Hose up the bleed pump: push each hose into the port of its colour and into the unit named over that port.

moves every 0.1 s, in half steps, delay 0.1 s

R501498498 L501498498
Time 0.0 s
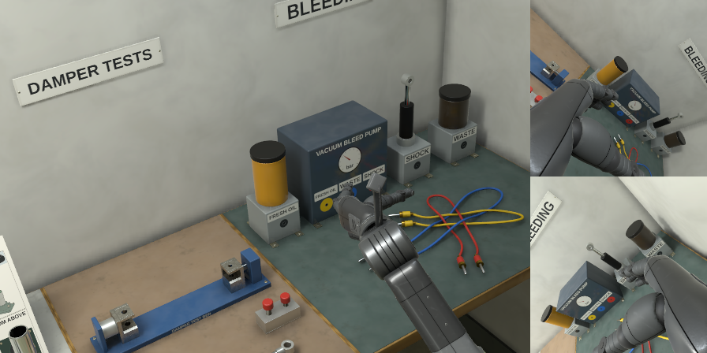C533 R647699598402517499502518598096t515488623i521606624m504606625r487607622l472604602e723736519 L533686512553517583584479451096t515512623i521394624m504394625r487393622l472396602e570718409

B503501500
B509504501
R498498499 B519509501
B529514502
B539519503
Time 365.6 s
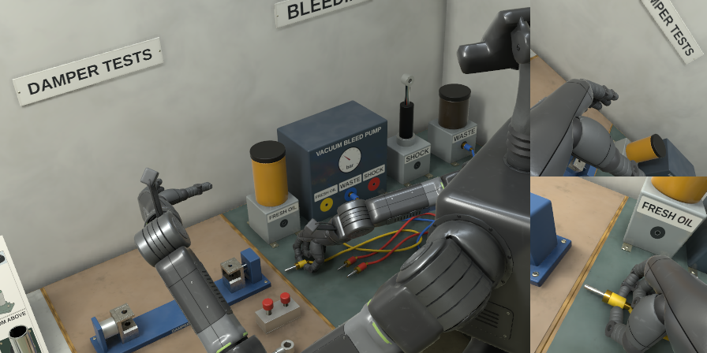C533 R498782577468593483453500588003t518534606i519559608m506545563r490543556l478542551e603720569 L442686529549517585587479454096t515512623i521394624m504394625r487393622l472396602e483718428

R500476498498526498500t501511495i502489494
R500472498496536498500
R502474500494544497500t502512495i502488494
R502474500494548497500t502511495i501489494m500500499e470510482
R502478500494548497500t502513494i501487493
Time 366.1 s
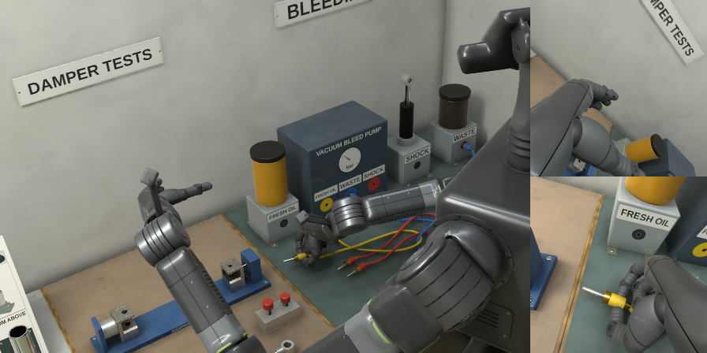C533 R498777577466593489480504598003t518534606i519558608m506545563r490543556l478542551e599723565 L442686529549517585587479454096t515512623i521394624m504394625r487393622l472396602e483718428

R502478504494548497500t502515492i502485491
R501482506494550499500t503517491i504484490
R503482508494550499500t503519489i504482488
R503486510494548501500t504521488i505480487
R503488512494548501500t503520489i504481487
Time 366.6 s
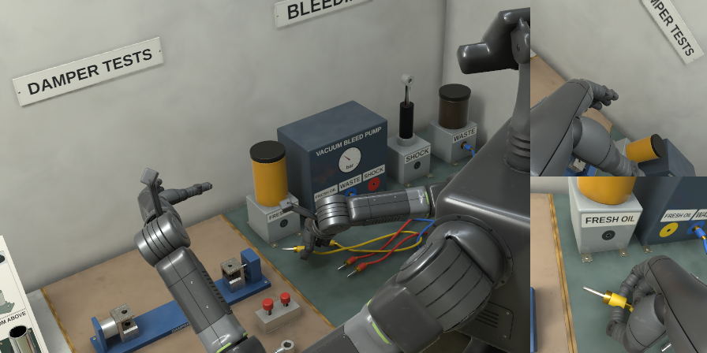C533 R498773579464593497517509598002t518535605i518558608m506545562r490543556l478542551e592725561 L442686529549517585587479454096t515512623i521394624m504394625r487393622l472396602e483718428

R502492514494548501500e458498481
R502494514494548501500t503518490i504482488e458494483
R502496516494548501500t503517491i503483489
R502498516494548503500t503513494i502486492m500501499r500500499l500501499
R502498518496548503500t503509497i502490495
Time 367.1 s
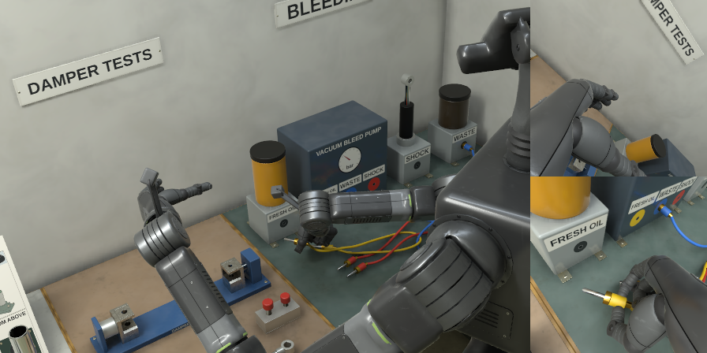C533 R499772584464593508557515581002t518535605i520559608m506545562r490543556l478542550e581725555 L442686529549517585587479454096t515512623i521394624m504394625r487393622l472396602e483718428

R498498514495548505500t502509496i501487492
R494496513495546505500t502510495i501484489m500500501l501500501
R494500517496544503500t502510496i501486491
R492500519498538504500t501509496i502489494
R494502515500524502500t500508497i501493498
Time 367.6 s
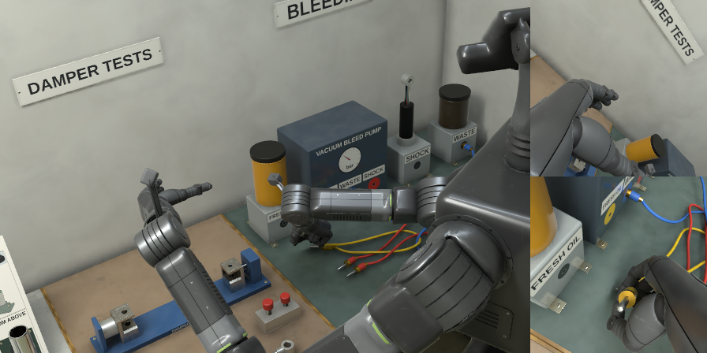C533 R497773588465592518582521554000t519540603i521551604m506546562r490543555l478543551e570721550 L442686528549517585587479454096t515512623i521394624m504394625r487393622l472396602e483718427

R499500512t500507497i500494498
R501498506500502500500t499497502i499502503m500498511r500497511l501497509
Rt499502502i499498502m500498512
hold
Rt500504500i500496499
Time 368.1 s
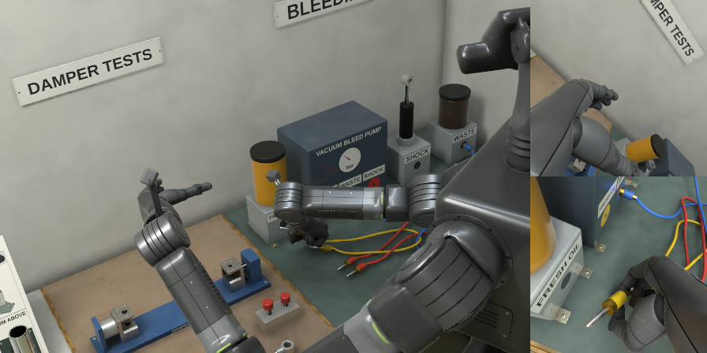C533 R497773590466592519584521550000t517540606i519552608m506543573r490540565l479539559e568720550 L442686528549517585587479454096t515512623i521394624m504394625r487393622l472396602e483718427

Rt501505499i501496498
Rt501506499
hold
R502498500500498500500t500506499
R502498498500496500500t501509494i501492494m500500499r500500499l500500499
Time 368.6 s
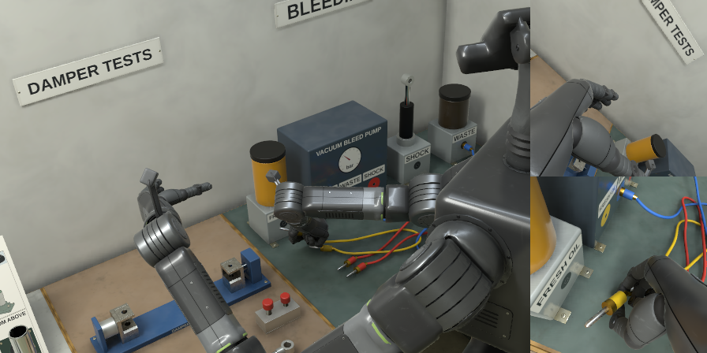C533 R497773590466592519584521550000t517542608i520552609m506544574r490540566l479539560e568720550 L442686528549517585587479454096t515512623i521394624m504394625r487393622l472396602e483718427

R505500495502490498500t503514490i503486490m500500497r500500497l500500497
R507502491502480498500t503512491i502488491l501500497
R507504489504468497500i502488492m500500497r500500497
R508504487506460497500t503512492m500500497r500500497l501501498e540514517
R508504487506456497500m500500497l500500498e544514521
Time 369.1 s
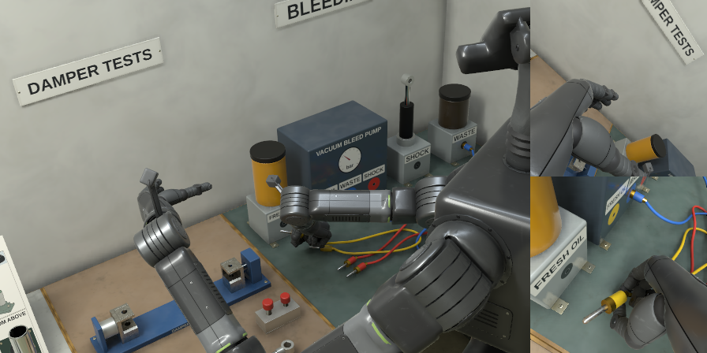C533 R498774588465592515573517566000t516543607i519552608m506544570r490540562l479540556e574723551 L442686528549517585587479454096t515512623i521394624m504394625r487393622l472396602e483718427

R508504487506454497500t503513492i503487492m500500497r500500497l500500498e546512522
R507506489506454497500t503515490i503485490m500500497r500501497l500500498e546512520
R505502491506464499500t504518487i504483487m500500497l500501498e538506517
R505502495504480500500t505520485i505481485m500500497r500501497l500501498
Rt505522483i505480483m500500497r500501498l500501498
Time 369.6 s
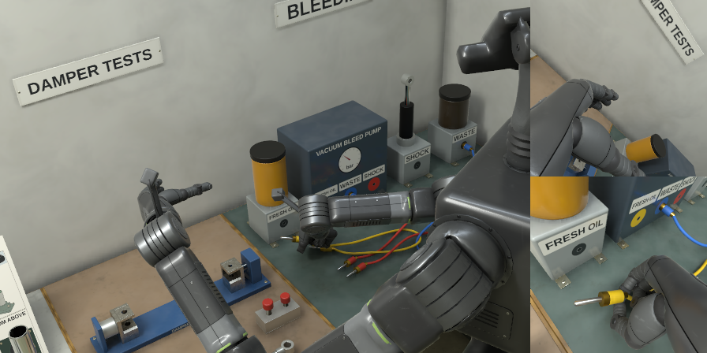C533 R499775585463592508549512586000t516543607i519551608m506544566r490541558l478541553e583725556 L442686529549517585587479454096t515512623i521394624m504394625r487393622l472396602e483718427

Rt505523482i505479482r500501498l500501498
R502498500500500500500t503511493i502490493m500501499r500502499l500501499
R502498498500498500500t503509494i502492494m500500501r500501501l501500501
R502498498500496500500t502508495i501493495m500500502r500500502
R505500495502488500500t503509494i502492494
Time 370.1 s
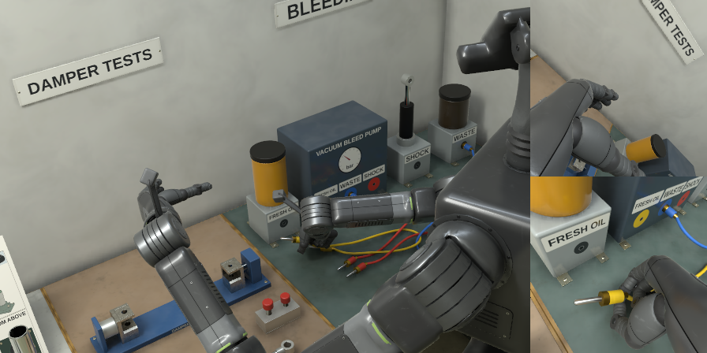C533 R499776585462592508548512587000t516543607i519552608m506544565r490542557l479541552e584725556 L442686529549517585587479454096t515512623i521394624m504394625r487393622l472396602e483718428

R507504493504480500500t503513492i503488492
R509506491506470501500t503515490i503486490
R509506489506464501500t504517488i504484489m500500499r500500499
R507504491506460501500
R507506491506460501500t503513492i503487492m500501499l500500499
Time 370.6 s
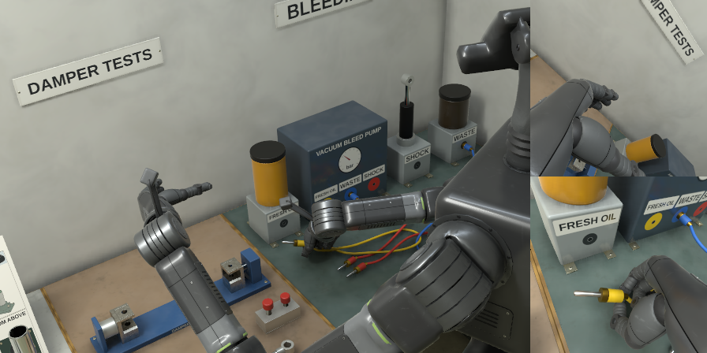C533 R500777583461592503525508596000t516543607i519552608m506544565r490542558l479541553e592726559 L442686528549517585587479454096t515512623i521394624m504394625r487393622l472396602e483718427

R507506493508460501500t503509495i502491495m500501499r499501499
R507508493508460503500t502508495i501492495e539488527
R507508493506458503500m500500501e539486527
R507508495506458503500t502509494r500500501l500500501e537486525
R507512495506464503500t503515490i497489492m500499500r500499500e532492518
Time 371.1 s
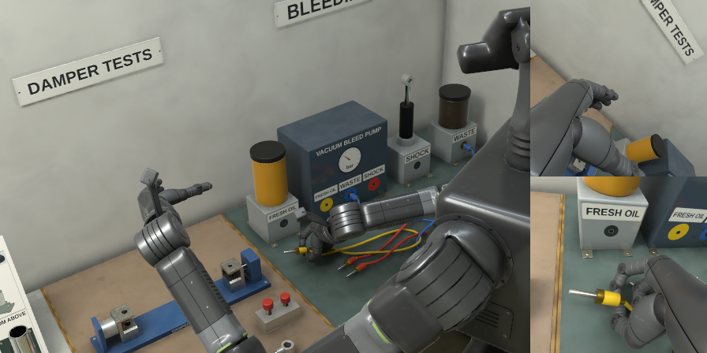C533 R501779581461592494491502600000t517543607i524550607m506545565r490543557l478541552e601724564 L442686529549517585587479454096t515512623i521394624m504394625r487393622l472396602e483718427

R505514493504472502500t504517488i498487491m500500499r500500499l500500499
R503512494502482502500t505519486i500484488
R502508496t506520484i503481484m500501499r500501499
Rt507522483i504479482
Rm500500499
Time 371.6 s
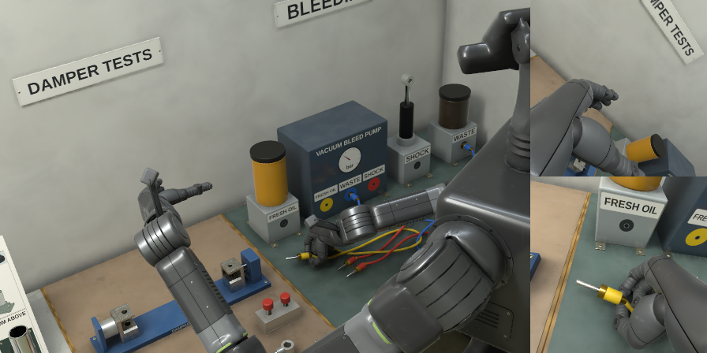C533 R502782580461591491477500597000t514544606i519551608m506545563r490543556l478541551e604723566 L442686529549517585587479454096t515512623i521394624m504394625r487393622l472396602e483718428

Ri505480483
hold
hold
hold
hold
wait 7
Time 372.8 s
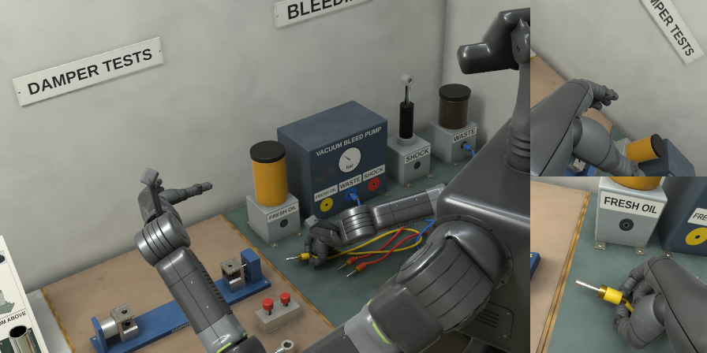C533 R502782580460591491478500597000t514544606i519551608m506545563r490543556l478541551e604723566 L442686529549517585587479454096t515512623i521394624m504394625r487393622l472396602e483718428

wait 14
Rt507518487i504483486m500500501r500500501l500500501
R502496498t505504495i501498494m500499505r500499502
Rt503487500i498514499m500499509r500499505l501498505
Rt503481500i498519500m500499506r500498508l501498507
hold
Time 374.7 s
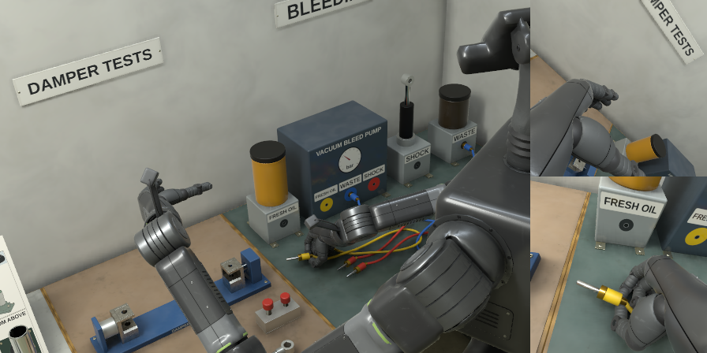C533 R502782580460591491478500597004t516534606i518562607m507544570r490541561l478539556e604723566 L442686529549517585587479454096t515512623i521394624m504394625r487393622l472396602e483718428

Rt501487501m500500502r500499504l501500504
Rt501492501m500500504
Rr500500501
hold
Rt501500500
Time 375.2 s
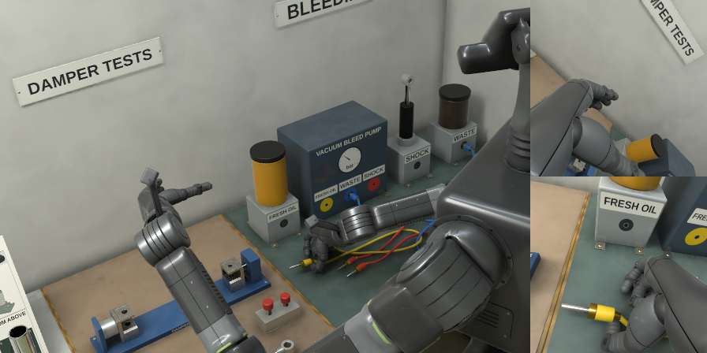C533 R502782580460591491478500597022t517520607i517570608m507544574r490541566l479539560e604723566 L442686529549517585587479454096t515512623i521394624m504394625r487393622l472396602e483718428

Rt500501500
Rt500502500
Rt500503500
hold
Rt500503500
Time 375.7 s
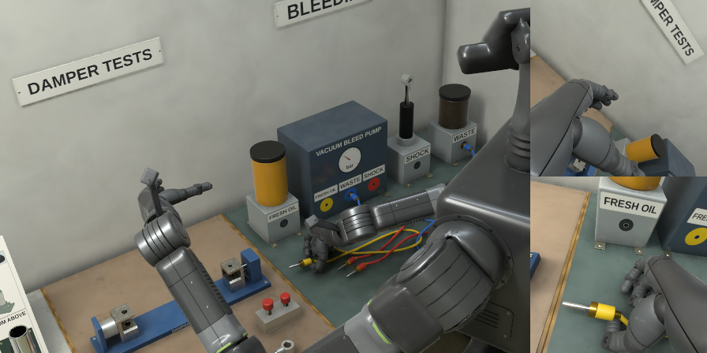C533 R502782580460591491478500597019t517523607i517570608m507544574r490541566l479539560e604723566 L442686529549517585587479454096t515512623i521394624m504394625r487393622l472396602e483718428

hold
hold
Rt500501499
hold
Rt499493500i499506500
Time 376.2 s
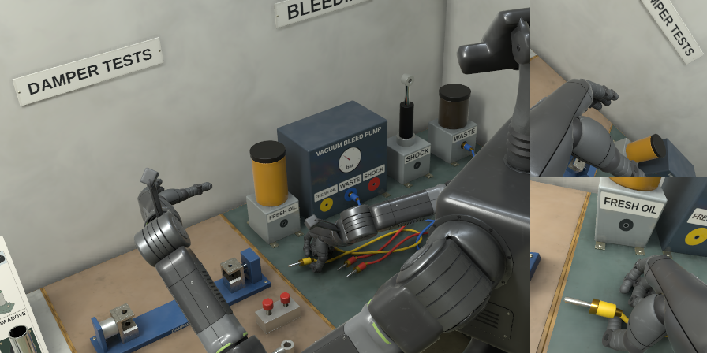C533 R502782580460591491478500597017t517525606i517570608m507544574r490541566l479539560e604723566 L442686529549517585587479454096t515512623i521394624m504394625r487393622l472396602e483718428

R500496500t498487505i498511505
R500496502t497483513i498516513
R500494504t498480516i499514516
Rt499484513
R504510500t499488506i500512506
